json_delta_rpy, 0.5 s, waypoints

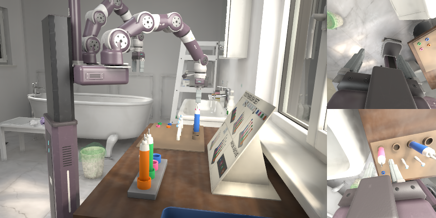R 561 -192 170, -1 0 -100, -67 -74 1, 43. L 424 283 318, 0 0 -100, 0 -100 0, 94. Base. Camera -372 -1203 370, 56 81 -19, 83 -56 3

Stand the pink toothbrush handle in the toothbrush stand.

{"right": {"position": {"x": 0.0, "y": -0.6, "z": -64.7}, "rotation": {"roll": 0.0, "pitch": -0.1, "yaw": 0.0}}, "left": {"position": {"x": 0.6, "y": -0.1, "z": -0.2}}}
